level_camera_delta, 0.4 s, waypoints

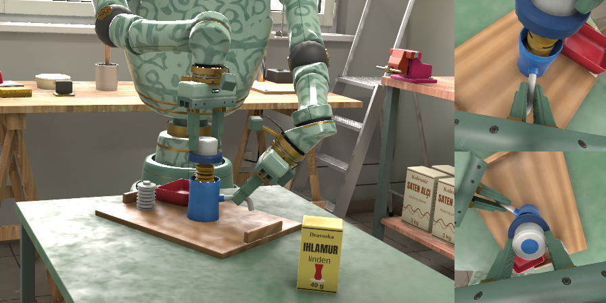R -26 302 1421, 0 100 0, -76 0 -66, 46. L 48 405 1413, -64 76 7, 12 1 99, 10. Base. Camera 466, 1 22 98, 100 -6 0

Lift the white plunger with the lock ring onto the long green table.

R500500501500500500493 L499501500501500499530 B500500500
